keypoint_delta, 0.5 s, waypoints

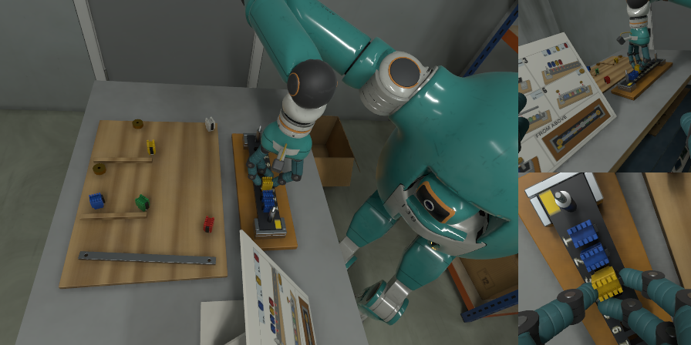R 100 515 399, -10 99 -2, -96 -9 25, 7, tips 0 -13 144, 12 20 147, -12 1 142. L 387 370 41, -80 20 56, 60 28 75, 126, tips 0 75 145, 12 -74 147, -12 -74 147. Base. Camera 1439, 12 78 62, 99 -15 0

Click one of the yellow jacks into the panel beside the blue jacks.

R501509501492499500505500497t500513494i500478491m500500500 L500500500 B500500500
